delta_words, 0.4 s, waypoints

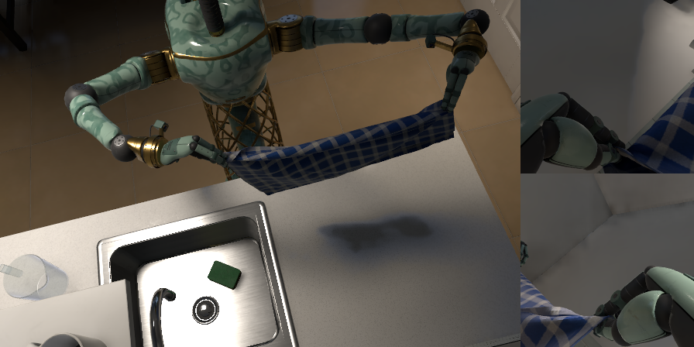R -164 766 383, 83 52 -19, 51 -85 -11, 0, tips 9 38 104, 18 39 104, 2 42 107. L 285 782 485, -28 57 -77, 20 82 53, 0, tips 9 -38 104, 18 -41 105, 6 -44 107. Camera 2182, -10 91 41, 99 11 0

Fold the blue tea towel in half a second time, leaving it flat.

R up 44 away 6 tipnear 1 cw 3 tipright 4t507528485i497482490m503485491 L left 14 down 59 near 7 tipnear 2 cw 4 tipleft 1t507471484i498519489m499513492
